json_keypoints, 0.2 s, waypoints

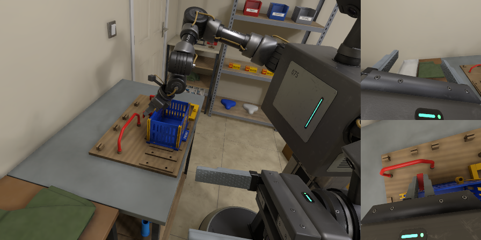R 595 -253 143, 54 -18 -82, -32 -95 0, 15. L 509 377 448, 97 -24 -7, -25 -90 -36, 110. Base. Camera 569 507 653, -13 -80 -58, -99 9 11
{"right": {"points": [529.3, -231.1, 240.9, 600.1, -236.4, 142.6, 589.0, -269.3, 142.5]}, "left": {"points": [393.4, 405.9, 456.2, 493.0, 318.2, 424.6, 525.8, 435.2, 470.9]}, "base": [0.0, 0.0, 0.000]}

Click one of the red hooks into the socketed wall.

{"right": {"points": [529.4, -231.0, 238.8, 597.9, -243.2, 140.5, 591.5, -262.3, 140.4]}, "left": {"points": [393.2, 406.2, 456.2, 492.9, 318.5, 424.6, 525.7, 435.4, 470.9]}}
